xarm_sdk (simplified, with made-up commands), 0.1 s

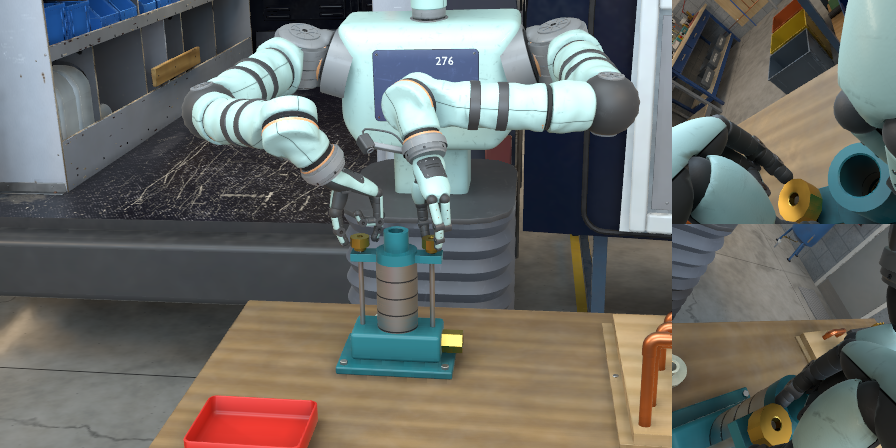R 504 -54 193, 0 0 -100, -47 88 0, 21, tips 13 16 104, 13 63 105, 5 36 62. L 504 51 194, 0 0 -100, -88 -47 0, 21, tips 13 -16 104, 13 -63 105, 5 -37 62. Base. Camera 1831 192 673, -93 -19 -32, -19 98 -4
right.set_servo_cartesian([503.7, -53.8, 193.5, 179.9, 0.0, -151.7])
right.set_gripper_position(218)
right.move_thumb(12.9, 16.3, 104.3)
right.move_index(12.8, 62.9, 105.3)
right.move_middle(5.2, 36.3, 61.9)
left.set_servo_cartesian([504.1, 51.0, 194.4, 179.9, 0.0, -61.7])
left.set_gripper_position(223)
left.move_thumb(12.8, -15.9, 104.1)
left.move_index(12.9, -62.7, 105.0)
left.move_middle(5.5, -36.7, 61.9)
base.move(0.0, 0.0, 0.0)

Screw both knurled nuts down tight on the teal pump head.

right.set_servo_cartesian([504.2, -53.8, 193.2, 180.0, 0.0, -151.7])
right.set_gripper_position(116)
right.move_thumb(12.9, 21.8, 104.3)
right.move_index(12.8, 57.4, 105.3)
right.move_middle(5.2, 36.3, 62.1)
left.set_servo_cartesian([504.4, 50.9, 194.0, 179.8, 0.1, -62.0])
left.set_gripper_position(125)
left.move_thumb(12.8, -20.9, 104.1)
left.move_index(12.9, -57.8, 105.0)
left.move_middle(5.5, -36.4, 61.3)
base.move(0.2, 0.0, 0.0)
